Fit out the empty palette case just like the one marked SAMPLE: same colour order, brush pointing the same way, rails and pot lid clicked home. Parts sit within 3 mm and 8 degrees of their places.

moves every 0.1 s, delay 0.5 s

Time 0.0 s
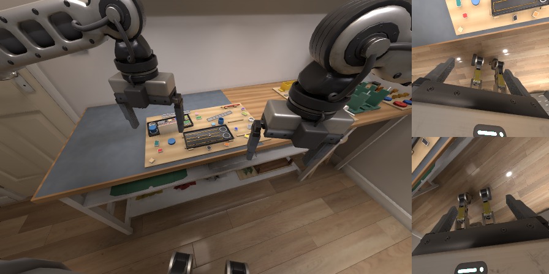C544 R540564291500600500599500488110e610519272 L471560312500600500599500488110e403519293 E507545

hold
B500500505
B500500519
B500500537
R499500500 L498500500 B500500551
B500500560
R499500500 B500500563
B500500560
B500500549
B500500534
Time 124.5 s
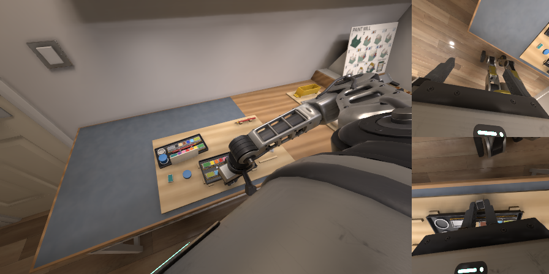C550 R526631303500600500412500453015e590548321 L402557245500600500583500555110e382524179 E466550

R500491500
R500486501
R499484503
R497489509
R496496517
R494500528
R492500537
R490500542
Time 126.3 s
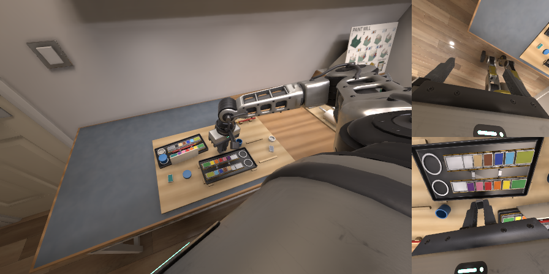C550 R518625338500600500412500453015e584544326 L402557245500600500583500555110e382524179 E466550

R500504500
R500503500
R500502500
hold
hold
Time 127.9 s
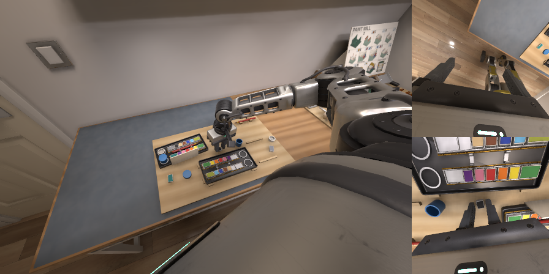C550 R517629341500600500412500453025e582545327 L402557245500600500583500555110e382524179 E466550

R500500501500480500500
R501500500500481500500
R501500500500481500500
R501500501500481500500
R501500501500481500500
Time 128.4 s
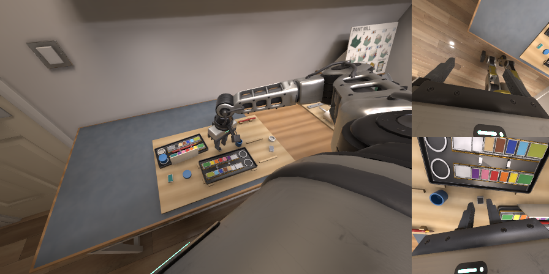C550 R518624341500600499426500433028e583543327 L402557245500600500583500555110e382524179 E466550

R501500501500481500500
R501500500500480500500
R501500501500480500500
R501500501500481500500e500496501
R502500501500481500500
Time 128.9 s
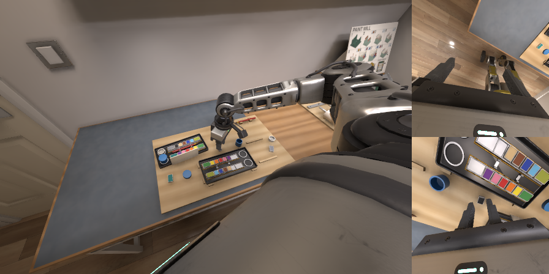C550 R518624342500600499454500411028e584543327 L402557245500600500583500555110e382524179 E466550

R501500500500481500500
R501501500500481500500
R501500500500481500500
R501500500500481500500
R500500500500480500500
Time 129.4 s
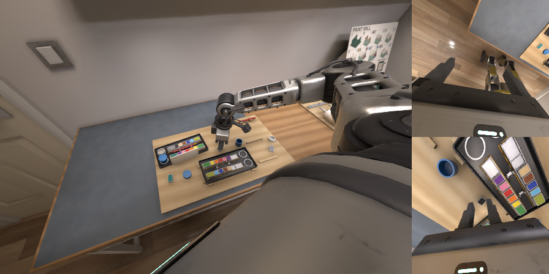C550 R519624342500600500490500401028e584542327 L402557245500600500583500555110e382524179 E466550

R500500501500480500500
R500500501500482500500
R500500500500487500500
R500500500500491500500
hold
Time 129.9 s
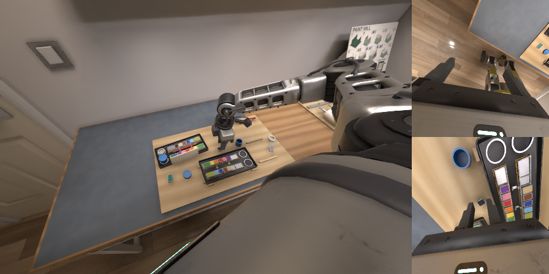C550 R519624342500600500526500403028e584542327 L402557244500600500583500555110e382524179 E466550

hold
hold
hold
hold
R500505500
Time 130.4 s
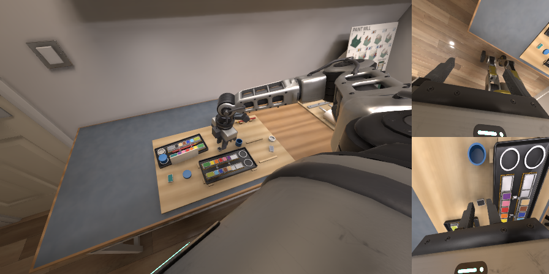C550 R519624342500600500547500412028e584542327 L402557245500600500583500555110e382524179 E466550

R500511500500499500500
R500513499
R500512499
R500508500
R500505500
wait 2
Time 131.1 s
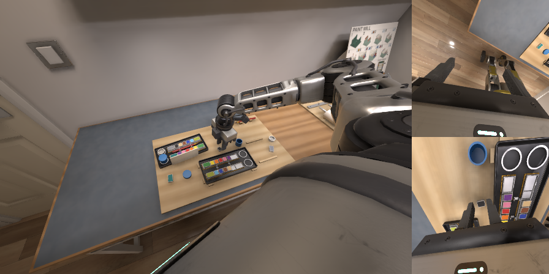C550 R519627342501600500547500412028e583543327 L402557245500600500583500555110e382524179 E466550

R500500500500500500472
hold
hold
hold
hold
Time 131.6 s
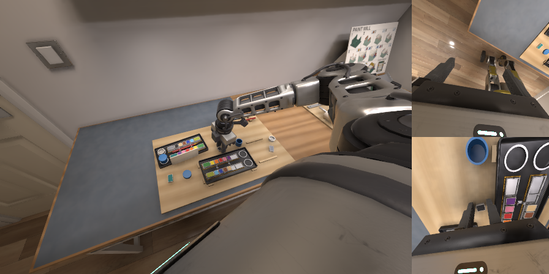C550 R519630342501600500547500412028e582544327 L402557245500600500583500555110e382524179 E466550

hold
R500496500
R500491500
R501483499
R502479496500501500500
R505483489500503500500
R510491482500504500500
R515498473500505500500
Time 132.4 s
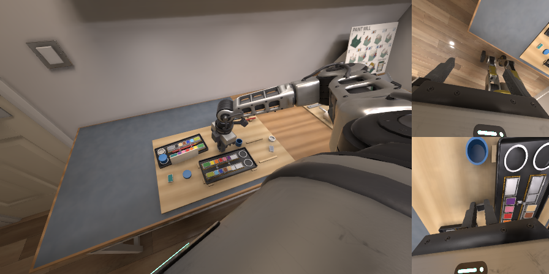C550 R519629342500600500547500412018e583543327 L402557245500600500583500555110e382524179 E466550

R518502466500507500500
R518504465500507500500
R517505467500506500500
R514506474499505500500
R509505482499504500500
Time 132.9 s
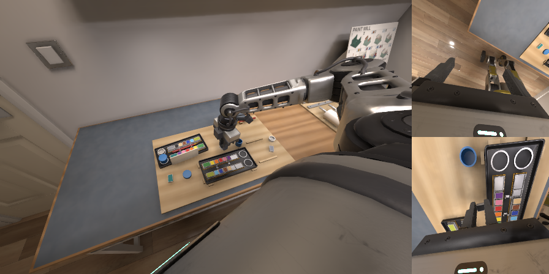C550 R522622336500600500543500410018e589540323 L402557245500600500583500555110e382524179 E466550

R505503491
R502502496
hold
hold
hold
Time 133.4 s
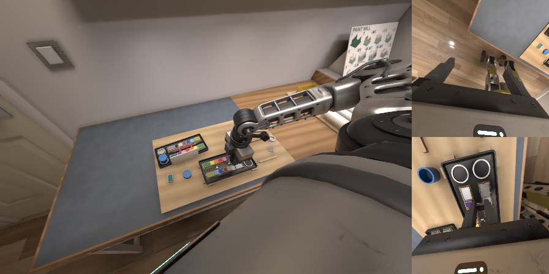C550 R531624320500600500533500406018e596539318 L402557244500600500583500555110e382524179 E466550

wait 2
R500503500
R500506500
R500507500e497500503
R500507500e497500503
R499505500e498499503
R500504500500501500500e499501501
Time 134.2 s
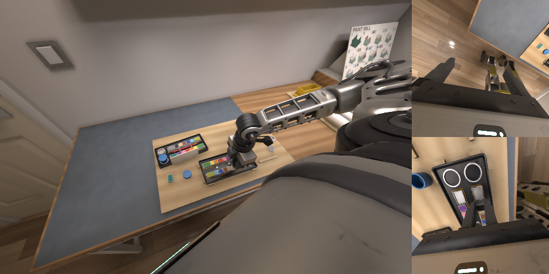C550 R531625318500600500532500405018e596539318 L402557245500600500583500555110e382524179 E466550

R500502501
R500502500
hold
hold
hold
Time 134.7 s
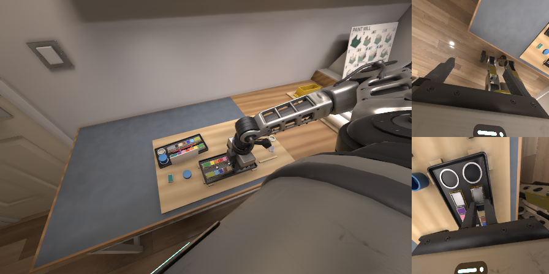C550 R531628318500600500532500405018e595540319 L402557245500600500583500555110e382524179 E466550

R500500500500500500510
R500500500500500500506
hold
hold
hold
hold
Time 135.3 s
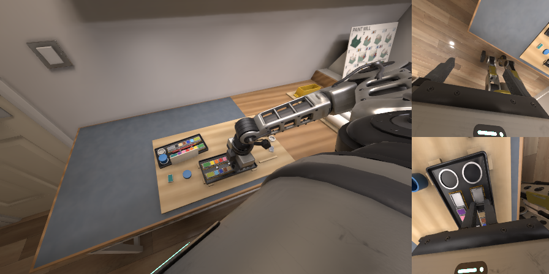C550 R531629318500600500531500405018e595540319 L402557245500600500583500555110e382524179 E466550

R500496500
R501491500
R501483502
R503477506500500500497
R508479515
R513487526
R518494536
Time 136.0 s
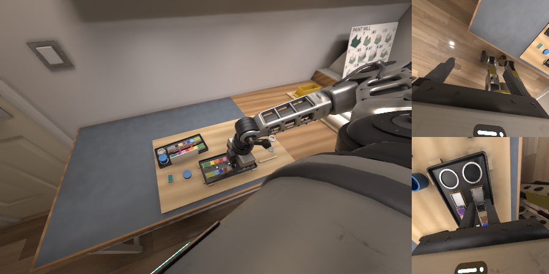C550 R531627318500600500531500405024e596539318 L402557245500600500583500555110e382524178 E466550

R521498543
R522500547
R523501548
R524502548
R524503547
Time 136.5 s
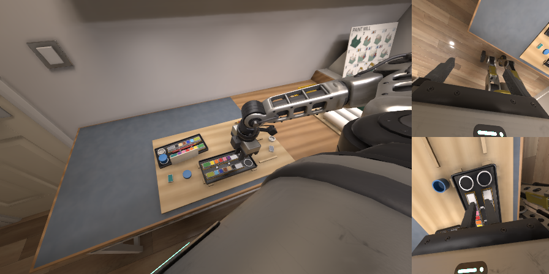C550 R537619329500600500531500405021e601534314 L402557245500600500583500555110e382524179 E466550

R523505547501499500500
R523506547
R523507547
R523506548
R523506547e478507519
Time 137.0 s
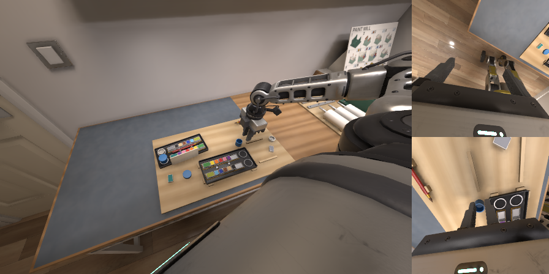C550 R550619354500600500531500405021e601534313 L402557245500600500583500555110e382524179 E466550

R522506544
R518504537
R514504527
R508502516
R504501507
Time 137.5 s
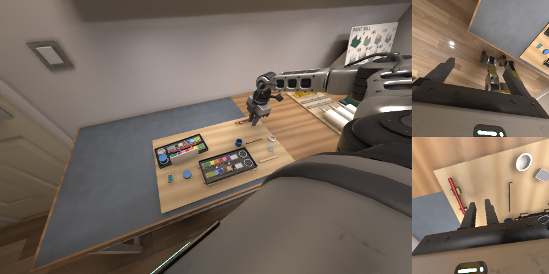C550 R563623379500600500532500405021e593538321 L402557245500600500583500555110e382524178 E466550

hold
R501500501
hold
R500500500
hold
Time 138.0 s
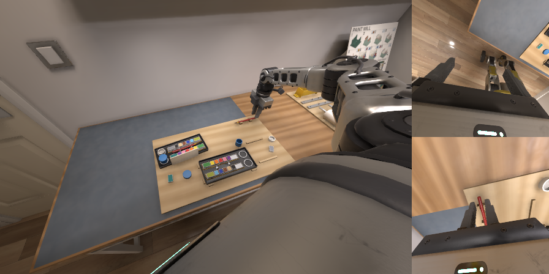C550 R569624392500600500532500405021e584541327 L402557244500600500583500555110e382524178 E466550

hold
R500505500
R500509499
R500511499
R500510500
R499507500
R500504500
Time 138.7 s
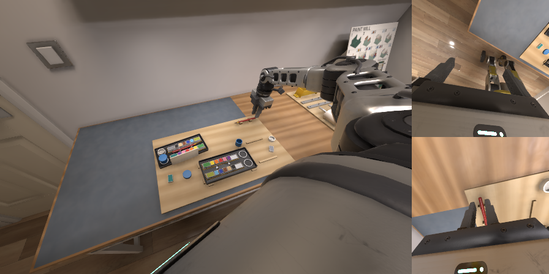C550 R569625392500600501532501405021e584542327 L402557244500600500583500555110e382524179 E466550

hold
hold
R500500500500500500479
hold
hold
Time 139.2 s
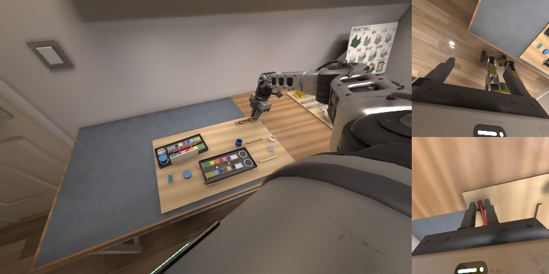C550 R569629392500600500532500405021e582544327 L402557245500600500583500555110e382524178 E466550

hold
hold
hold
R500496500
R499491500
